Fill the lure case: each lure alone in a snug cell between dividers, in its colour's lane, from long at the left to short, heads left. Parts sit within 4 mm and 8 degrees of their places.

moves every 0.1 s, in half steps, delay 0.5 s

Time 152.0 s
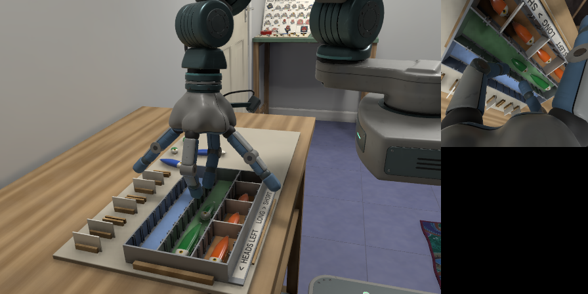C523 R488572392494598483467482407031t500474658i624500638m500525657r376500638e533459433

R480502635506574492500i501500499r499500499
R482502633506574492500
R482506633504574492500
R480514632502572493500
R480524632502572493500e477522553
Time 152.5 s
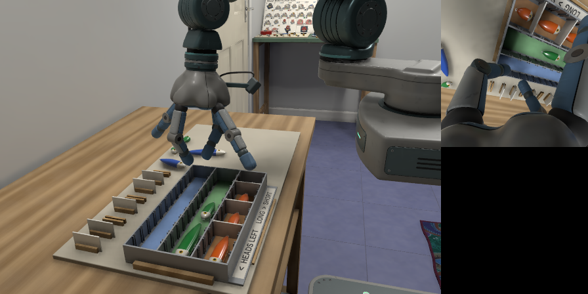C523 R485568416491599491429487431028t500477657i623500639m500523657r377500639e538455443

R479532625502568493500
R484536615501562492500
R489534583500546494500
R493526550500528497500
R497512524500512500500
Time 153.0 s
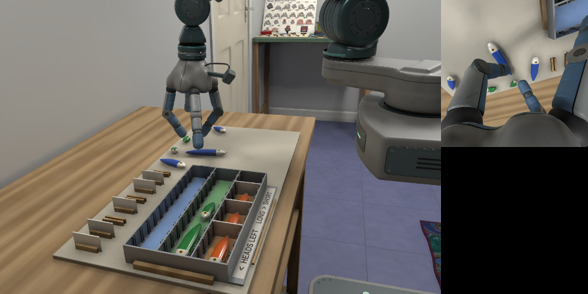C523 R480570451495600499401495491027t500477657i624500638m500523658r376500638e536456456

R498504507501504502500
hold
hold
hold
R487516498
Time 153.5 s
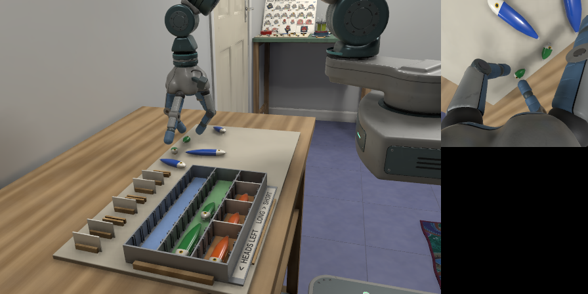C523 R477577474501600500406501534027t500477657i624500638m500523658r376500638e529463467

R478528495500498500500
R482528497
R494518500t500504500m500495500
R500510500
R500508500t500504500m500495500
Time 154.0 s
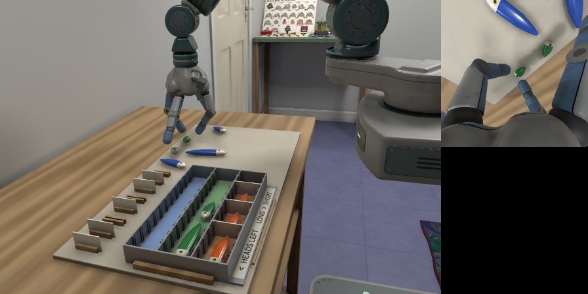C523 R476577474500600500406500534027t500477657i624500638m500523658r376500638e528463468

Rt500504500m500495500
Rt500504500m500495500
R502502499t500505500m500495500
Rt500501499i499500501m500497498r501500501
Ri497500503r503500503
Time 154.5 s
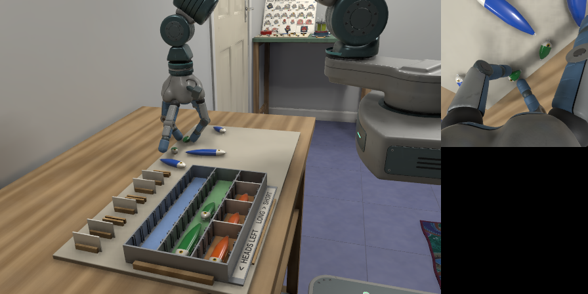C523 R473582474500600500406500534020t500480657i624500638m500519658r376500638e524466468

Ri496500504r504500504
hold
R500494500i499500501m500498499r501500501
R500480500
R500470503500494500500
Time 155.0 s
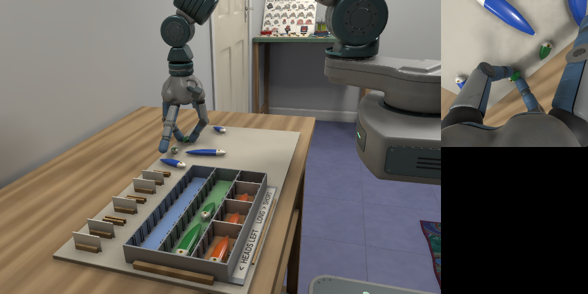C523 R473582474500600500406500534014t500483658i624500638m500516658r376500638e524466467

R501468507500486500500
R502476514500470500500
R504488523500450500500
R506498532500434500500
R507502536500424500500
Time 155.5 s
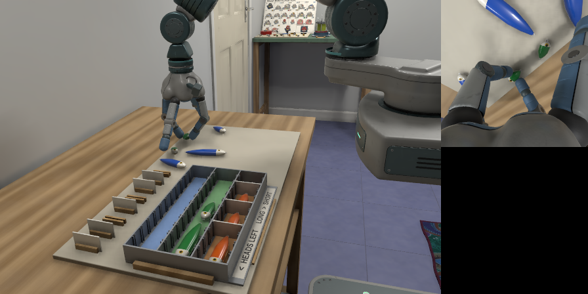C523 R473579473500600500406500533014t500482657i621500641m500516657r379500641e525465467

R508504538500418500500
R507502536500418500500
R507502536502418499500
R507502539502418499500
R508504538500416500500
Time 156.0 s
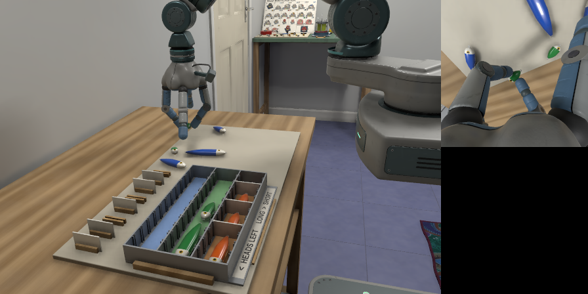C523 R474575479500600500400500492014t500482657i621500641m500516657r379500641e529464470

R507502539500416500500
R508502538500418500500e515510524
R507502536500418500500e517512523
R508502538501418502500
R507502536501418502500
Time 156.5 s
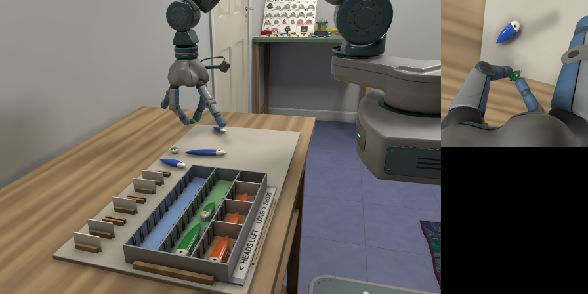C523 R476575489500600500433500426014t500482657i621500641m500516657r379500641e531465476

R506506535500424500500
R506512529502436499500
R504520520500456500500
R501526510500474500500
R500528506
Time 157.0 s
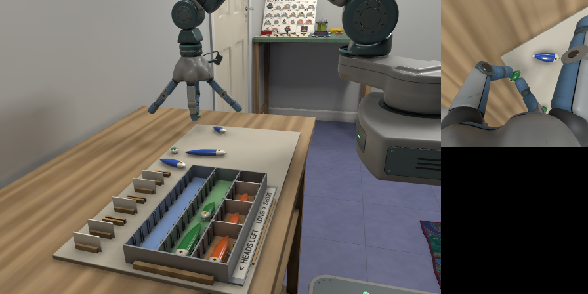C523 R478575499500600500503500400014t500482657i621500641m500516657r379500641e534468482

R501524502501496502500
R500518500
R500512500
Rm500499500
Rt500499500m500499500
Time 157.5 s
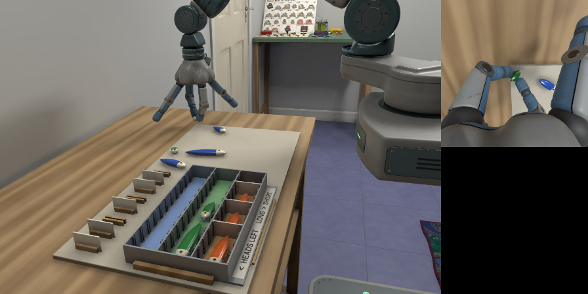C523 R479579505500600500545500411014t500482657i621500641m500516657r379500641e534471486

Rt500498500m500502500
Rt500495500m500504500
Rm500505500
Ri501500499m500505500r499500499
Ri502500498r498500498
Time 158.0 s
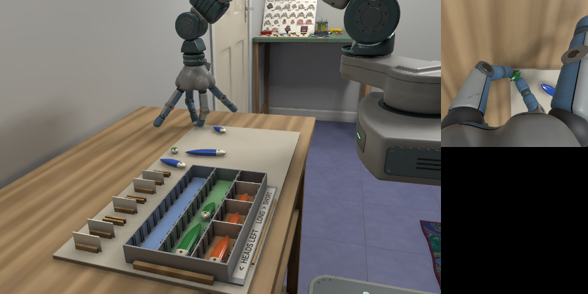C523 R479582505500600500546500411015t500482657i621500641m500516658r379500641e533473486

Ri503500497r497500497
Rm500501500
hold
hold
R500490500
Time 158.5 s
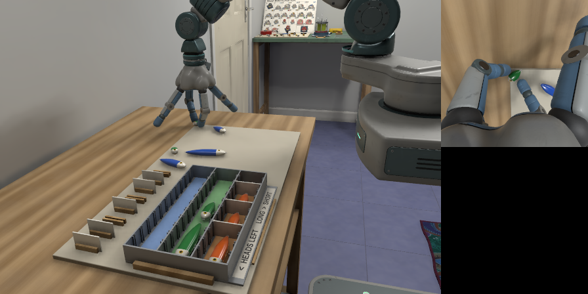C523 R479582505500600500546500411025t500477657i621500641m500521658r379500641e533473486

R500476500
R503472500499508498500
R503476500499520498500t500494500m500506500
R500488503500540500500t500491500m500509500
R501498504500558500500
R504502505500572500500
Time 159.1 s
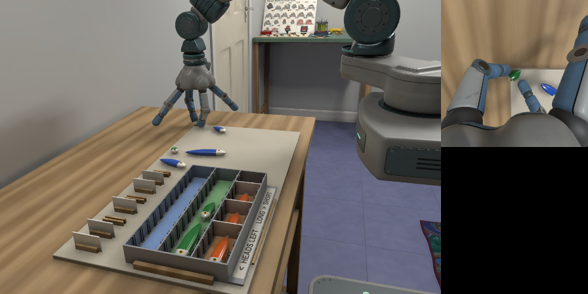C523 R479581505500600500546500411026t500477657i624500638m500522658r376500638e533472486

R504502505500580500500
R504502505500582500500
R501502504499582498500
R502502506500584500500
R502502506500582500500
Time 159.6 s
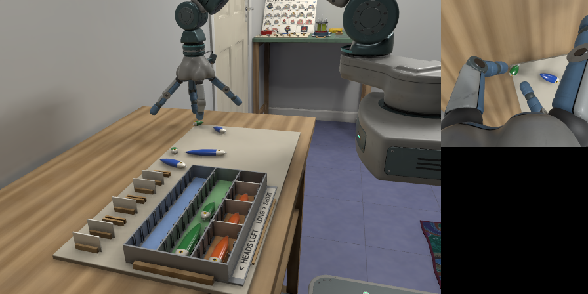C523 R479576505500600500520500402041t500470657i624500638m500530658r376500638e535469485

R504504505500576500500e503500503
R503506503500566500500
R503506503500548500500
R501506502500528500500
R501506502500514500500
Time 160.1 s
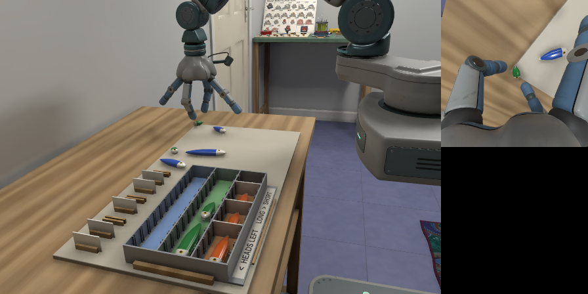C523 R480576506500600500455500411044t500468657i624500638m500531658r376500638e534468485

R500504500500506500500
hold
hold
hold
R492518491
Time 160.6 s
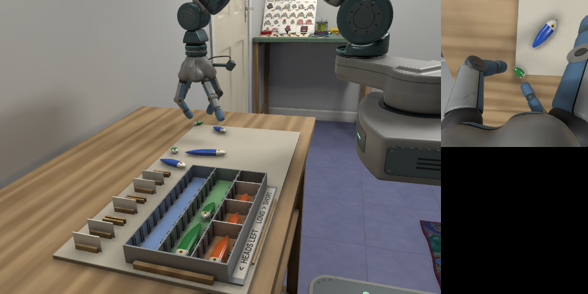C523 R481577507500600500413500451044t500468657i624500638m500531658r376500638e534468486

R487532482
R489532483
R496522495t500504500m500495500
R500512500
R500508500t500504500m500495500
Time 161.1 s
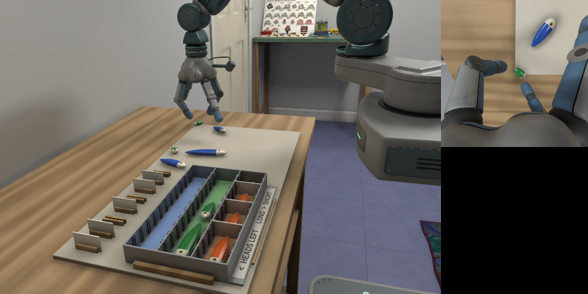C523 R481578507500600500411500454044t500468657i624500638m500531658r376500638e533468486

Rt500504500m500495500
Rt500502500m500499500
Rt500500499i499500501m500499499r501500501
Ri498500502r502500502
Rt500501500i497500503m500497499r503500502
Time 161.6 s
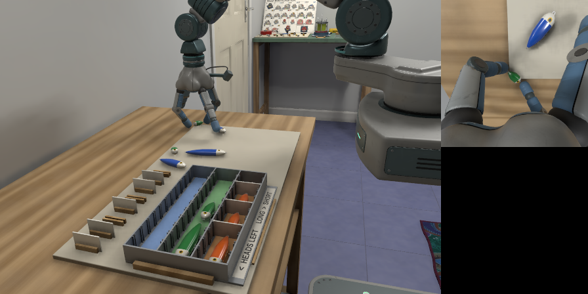C523 R479583505500600500411500454037t500472657i624500638m500528658r376500638e530471485

Rr502500502
Rm500498500
R500494500i500500499r501500501
R500480500i501500499
R503464495500498500500i499500500
R507448486500496500500i499500501
